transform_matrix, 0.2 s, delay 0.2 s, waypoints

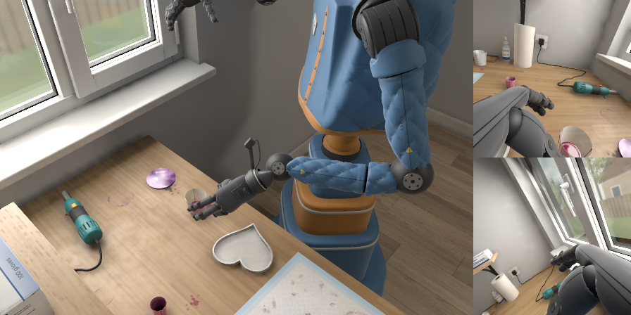R 462 -31 1206, -1 90 -43, 100 2 1, 96, tips 17 -13 122, 29 106 124, 6 107 125, -18 107 121. L 428 298 853, 58 -44 -68, -60 -80 0, 96, tips 17 9 123, 29 -102 124, 6 -103 125, -13 -40 67. Camera 364 1077 1700, -1 -74 -67, -100 2 -1
right matrix: -0.016 1.000 -0.011 0.462 0.432 0.017 0.902 -0.031 0.902 0.009 -0.433 1.206; gripper: 0.096; thumb: 0.017 -0.013 0.122; index: 0.029 0.106 0.124; middle: 0.006 0.107 0.125; ring: -0.018 0.107 0.121
left matrix: 0.545 -0.603 0.583 0.428 -0.409 -0.798 -0.443 0.298 0.732 0.003 -0.682 0.853; gripper: 0.096; thumb: 0.017 0.009 0.123; index: 0.029 -0.102 0.124; middle: 0.006 -0.103 0.125; ring: -0.013 -0.040 0.067

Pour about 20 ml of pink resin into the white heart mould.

right matrix: -0.018 1.000 -0.010 0.462 0.432 0.017 0.902 -0.031 0.902 0.012 -0.432 1.207
left matrix: 0.543 -0.605 0.582 0.454 -0.414 -0.796 -0.441 0.277 0.730 -0.002 -0.683 0.822; gripper: 0.081; thumb: 0.017 0.002 0.124; index: 0.028 -0.093 0.125; middle: 0.006 -0.095 0.125
